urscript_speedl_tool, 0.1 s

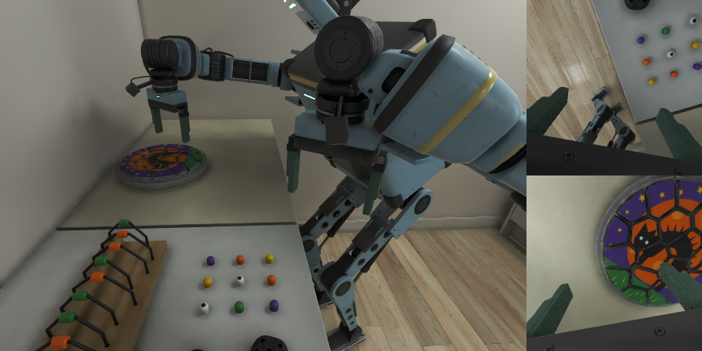R -258 285 775, -1 100 0, -80 -1 60, 110. L 105 236 378, 0 100 0, -87 0 49, 110. Base. Camera 439, 1 48 88, 100 -1 0

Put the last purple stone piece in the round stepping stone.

speedl(in_tool([-0.088, -0.058, -0.028, 0.00, 0.00, 0.00]), a=5) # right
rq_move(0) # right
speedl(in_tool([0.000, 0.000, 0.000, 0.00, 0.00, 0.00]), a=5) # left
rq_move(0) # left
set_base([0.000, 0.000, 0.00])
